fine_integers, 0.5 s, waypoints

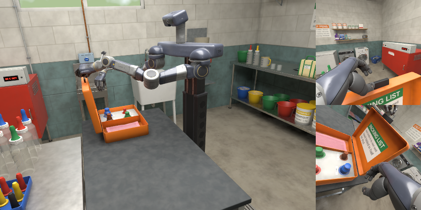R 378 -608 243, 7 4 -100, 83 55 9, 24, tips 15 28 124, 24 67 125, 7 67 125, -10 40 66, -21 39 60. L 601 -350 443, 7 -70 -71, -88 29 -38, 27, tips 15 -26 124, 24 -67 125, 6 -68 125, -10 -40 66, -22 -39 59. Base. Camera 1047 1043 741, -57 -74 -36, -78 62 -4
37798,-60782,24287,14574,27299,1125,2421,1528,2752,12437,2363,6664,12543,655,6683,12494,-1007,4027,6577,-2147,3879,5977,60083,-34958,44277,13831,-22429,9756,2678,1515,-2580,12424,2384,-6735,12530,614,-6781,12494,-994,-3994,6622,-2155,-3891,5949,0,0,0

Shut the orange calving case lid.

37813,-60779,24275,14574,27301,1129,2406,1518,2762,12437,2360,6660,12544,568,6765,12484,-1014,4024,6589,-2076,3893,5919,60036,-34899,43455,13842,-22433,9770,1897,1515,-3280,12225,2284,-6435,12430,614,-6481,12394,-994,-3994,6422,-2055,-3891,5849,-2,13,-1
